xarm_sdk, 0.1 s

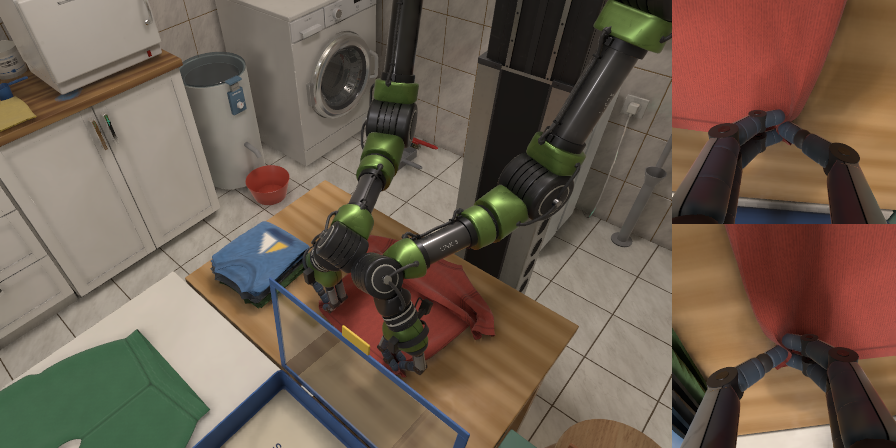R 518 -95 20, 0 3 -100, 7 100 3, 0, tips 0 -4 140, 12 7 144, -12 7 144. L 533 125 20, 0 -2 -100, 1 100 -2, 0, tips 0 3 140, 12 -8 144, -12 -7 144. Base. Camera 955 408 909, -49 -52 -70, -68 73 -5
right.set_servo_cartesian([518.2, -94.6, 20.5, 178.4, -0.2, 175.8])
right.set_gripper_position(0)
right.move_thumb(0.0, -4.4, 140.4)
right.move_index(11.5, 6.5, 144.1)
right.move_middle(-11.5, 7.0, 144.1)
left.set_servo_cartesian([532.9, 124.7, 20.3, -178.7, 0.0, 179.7])
left.set_gripper_position(0)
left.move_thumb(0.0, 2.8, 139.9)
left.move_index(11.5, -7.5, 144.2)
left.move_middle(-11.5, -6.7, 144.0)
base.move(0.0, 0.0, 0.0)

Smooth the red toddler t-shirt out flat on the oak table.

right.set_servo_cartesian([528.6, -95.9, 27.8, 177.7, -0.2, 176.3])
right.move_thumb(0.0, 14.4, 129.3)
right.move_index(11.5, -10.3, 135.6)
right.move_middle(-11.5, -10.3, 135.6)
left.set_servo_cartesian([541.3, 125.9, 28.1, -178.1, 0.0, 179.7])
left.move_thumb(0.0, -14.7, 129.3)
left.move_index(11.5, 9.9, 135.8)
left.move_middle(-11.5, 9.3, 135.5)
base.move(0.2, 0.0, 0.0)
